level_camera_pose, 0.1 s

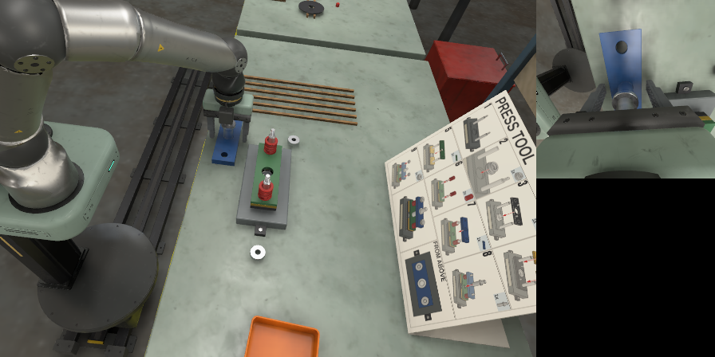R -44 628 619, 0 100 0, 100 0 -9, 73. Base. Camera 649, 7 79 61, 100 -9 0
R489657405500600500600500491073 B500500500

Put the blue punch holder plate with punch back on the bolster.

R489657405500600500600500491033
